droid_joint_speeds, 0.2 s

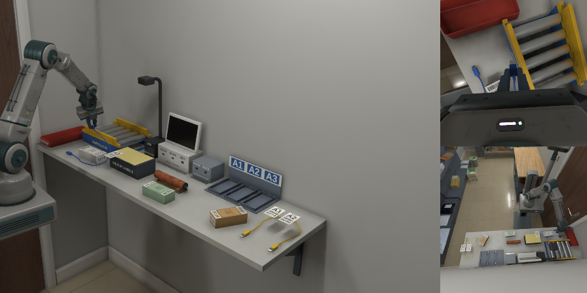R joints -22 28 7 103 17 27 -67, 559 311 132, 25 35 -90, 96 -19 20, 15. Torso joints 546. Base. Camera -459 -1614 913, 64 67 -38, 73 -68 5

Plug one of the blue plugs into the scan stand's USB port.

[-0.02, -0.10, -0.28, 0.05, 0.02, 0.09, 0.49, 1.00, 0.000, 0.000, 0.000, 0.00]
